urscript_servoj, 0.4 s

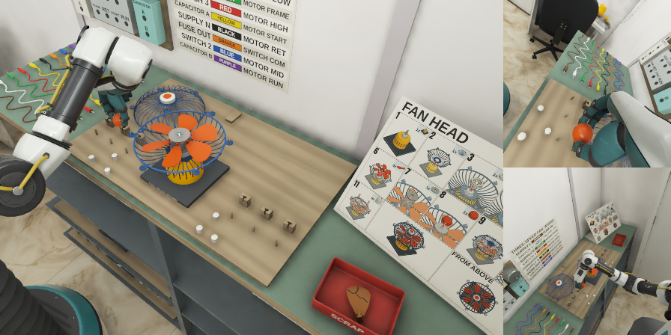R joints 27 26 93 62 -103 -56, 488 -285 134, 0 0 -100, 33 94 0, 27, tips 16 26 124, 24 67 125, 6 68 125, -10 42 56, -22 42 51. Torso joints 450. Base. Camera -34 -890 731, 62 29 -72, 44 -90 1
servoj([0.4744, 0.4623, 1.6297, 1.0848, -1.7897, -0.9719])
rq_move(184)
set_thumb([0.016, 0.026, 0.124])
set_index([0.024, 0.067, 0.125])
set_middle([0.006, 0.068, 0.125])
set_ring([-0.010, 0.042, 0.056])
set_little([-0.022, 0.042, 0.051])
set_torso([0.450])
set_base([0.000, 0.000, 0.0000])

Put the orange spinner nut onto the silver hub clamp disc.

servoj([0.6393, 0.6342, 1.4036, 1.2298, -1.8677, -1.1191])
rq_move(223)
set_thumb([0.017, 0.042, 0.120])
set_index([0.023, 0.060, 0.124])
set_middle([0.006, 0.060, 0.123])
set_little([-0.021, 0.042, 0.051])
set_base([0.000, 0.000, -0.0002])
